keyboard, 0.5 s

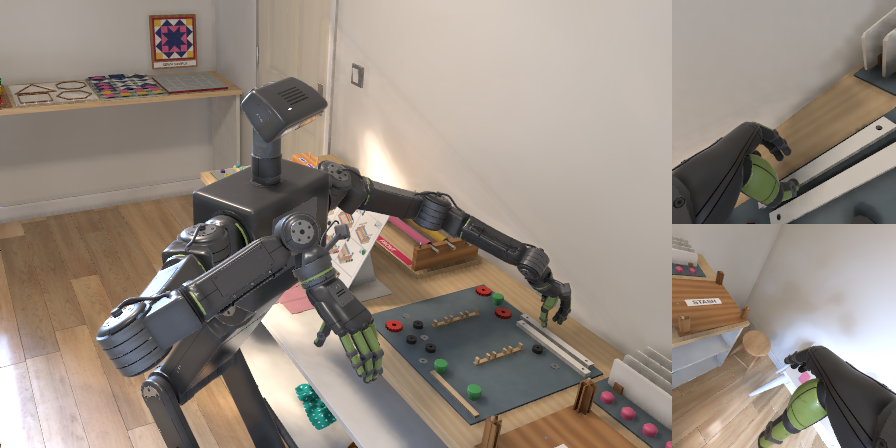R 58 686 907, 0 100 0, 80 0 -60, 96, tips 15 -12 123, 21 106 124, 4 106 125, -13 107 122, -28 104 102. L 646 1008 1525, 0 100 0, -87 -1 -49, 34, tips 15 -22 124, 24 -71 125, 6 -71 126, -10 -40 66, -21 -39 59. Base. Camera 1857, 3 44 90, 100 -6 0

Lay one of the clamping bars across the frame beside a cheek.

L> a1 f10 s4
